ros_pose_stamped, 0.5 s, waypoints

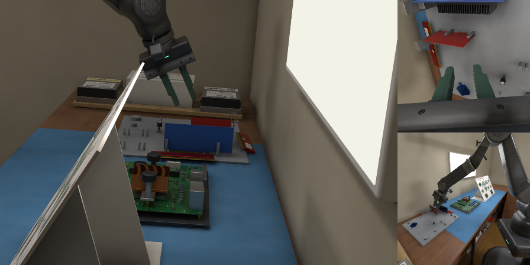R 675 -131 871, 47 -7 -88, -77 47 -44, 28. Base. Camera -111 -1315 1171, 56 79 -26, 83 -56 7
pose: {position: {x: 0.6754, y: -0.1311, z: 0.8712}, orientation: {x: -0.493, y: 0.835, z: -0.154, w: 0.190}}
gripper: {position: 0.0283}
base: {forward: 0.0000, left: 0.0000, turn_left: 0.000}

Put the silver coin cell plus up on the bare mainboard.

pose: {position: {x: 0.8079, y: -0.0652, z: 0.8606}, orientation: {x: -0.752, y: 0.630, z: -0.189, w: 0.027}}
base: {forward: 0.0000, left: 0.0001, turn_left: 0.000}
